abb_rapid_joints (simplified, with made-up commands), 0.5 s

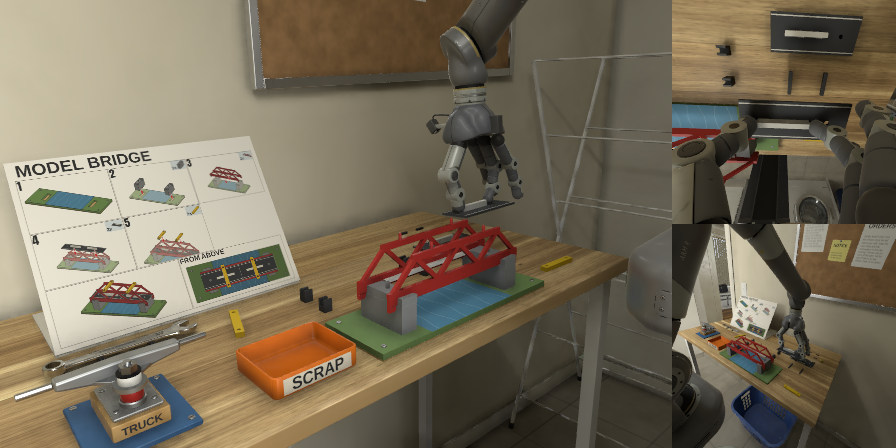R joints -6 21 -20 109 -11 65 59, 532 -93 136, -7 -1 -100, -6 -100 1, 65, tips 0 -46 176, 30 95 176, 0 42 178, -30 95 176. Torso joints 792. Camera -58 759 370, 73 -63 -27, -66 -75 -4
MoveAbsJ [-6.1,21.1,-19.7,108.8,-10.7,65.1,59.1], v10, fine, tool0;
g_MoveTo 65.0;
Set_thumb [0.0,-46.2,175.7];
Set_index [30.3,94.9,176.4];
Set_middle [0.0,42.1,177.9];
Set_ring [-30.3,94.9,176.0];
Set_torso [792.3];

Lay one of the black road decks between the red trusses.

MoveAbsJ [-15.0,17.1,-17.3,107.3,-20.2,86.3,64.1], v300, fine, tool0;
g_MoveTo 50.0;
Set_thumb [0.0,-38.2,174.9];
Set_index [30.3,94.2,176.7];
Set_middle [0.0,31.4,176.9];
Set_ring [-30.3,94.4,176.3];
